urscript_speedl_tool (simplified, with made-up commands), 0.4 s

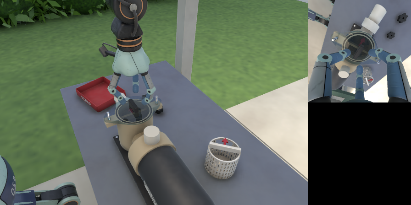R -63 382 501, 0 100 1, 88 0 47, 51, tips 0 -33 147, 29 17 146, -29 17 147. Base. Camera 1248, -1 63 78, 100 2 0

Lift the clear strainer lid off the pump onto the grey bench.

speedl(in_tool([0.000, -0.001, 0.011, 0.00, -0.01, 0.00]), a=5)
rq_move(166)
set_thumb([0.000, 0.010, 0.001])
set_index([-0.006, -0.004, 0.002])
set_middle([0.007, -0.004, 0.000])
set_base([0.000, 0.000, 0.000])
